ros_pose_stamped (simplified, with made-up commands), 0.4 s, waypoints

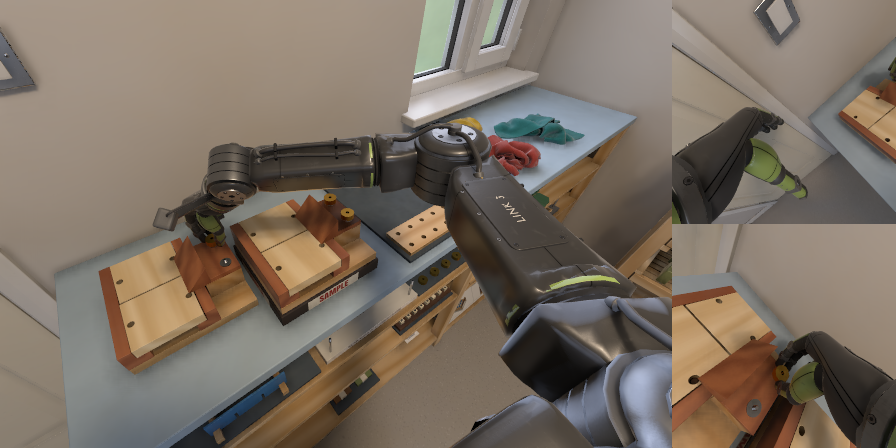R 576 -6 86, 4 1 -100, 89 44 4, 17, tips 10 31 124, 24 62 124, 6 63 125, -10 43 56, -22 42 51. L 479 331 317, 0 -1 -100, -100 0 0, 96, tips 15 12 123, 21 -106 124, 4 -106 125, -13 -107 122, -28 -104 102. Base. Camera 96 -35 517, 65 -33 -69, -45 -89 0
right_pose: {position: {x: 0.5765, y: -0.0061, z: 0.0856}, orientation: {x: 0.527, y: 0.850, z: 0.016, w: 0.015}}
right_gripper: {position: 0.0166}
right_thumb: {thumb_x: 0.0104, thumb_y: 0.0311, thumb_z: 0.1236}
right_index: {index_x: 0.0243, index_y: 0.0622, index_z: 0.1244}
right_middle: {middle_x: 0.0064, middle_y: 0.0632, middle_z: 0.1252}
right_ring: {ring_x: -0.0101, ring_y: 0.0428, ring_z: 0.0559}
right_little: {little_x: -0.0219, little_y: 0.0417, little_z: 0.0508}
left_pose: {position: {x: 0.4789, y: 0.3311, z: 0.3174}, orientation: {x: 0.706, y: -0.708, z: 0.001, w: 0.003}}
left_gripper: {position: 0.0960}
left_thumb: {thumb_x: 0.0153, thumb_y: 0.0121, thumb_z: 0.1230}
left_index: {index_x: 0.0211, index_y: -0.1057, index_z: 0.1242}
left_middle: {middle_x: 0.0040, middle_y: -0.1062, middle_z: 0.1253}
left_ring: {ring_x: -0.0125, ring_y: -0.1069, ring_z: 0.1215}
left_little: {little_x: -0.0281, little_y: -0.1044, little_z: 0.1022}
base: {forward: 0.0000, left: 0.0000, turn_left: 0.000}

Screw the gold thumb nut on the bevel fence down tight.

right_pose: {position: {x: 0.5760, y: -0.0063, z: 0.0845}, orientation: {x: 0.559, y: 0.829, z: 0.015, w: 0.015}}
right_gripper: {position: 0.0021}
right_thumb: {thumb_x: 0.0219, thumb_y: 0.0581, thumb_z: 0.1131}
right_index: {index_x: 0.0221, index_y: 0.0529, index_z: 0.1213}
right_middle: {middle_x: 0.0054, middle_y: 0.0491, middle_z: 0.1192}
right_ring: {ring_x: -0.0102, ring_y: 0.0430, ring_z: 0.0557}
right_little: {little_x: -0.0213, little_y: 0.0409, little_z: 0.0514}
left_pose: {position: {x: 0.4793, y: 0.3310, z: 0.3174}, orientation: {x: 0.706, y: -0.708, z: 0.000, w: 0.003}}
left_thumb: {thumb_x: 0.0149, thumb_y: 0.0115, thumb_z: 0.1231}
